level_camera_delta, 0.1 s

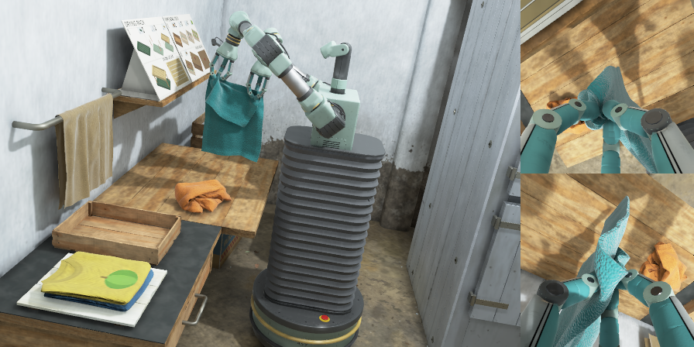R 22 408 2021, -18 98 3, -14 0 -99, 2, tips 0 -9 148, 8 5 148, -6 7 146. L -140 352 2043, -32 95 5, 14 0 99, 7, tips 0 3 146, 7 -12 146, -15 -4 143. Base. Camera 1593, 4 35 94, 99 -11 0

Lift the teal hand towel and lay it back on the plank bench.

R498518479500500499534t500529481i465479468m530480472 L496518480500500499515t500475482i473524476m528510482 B500500500
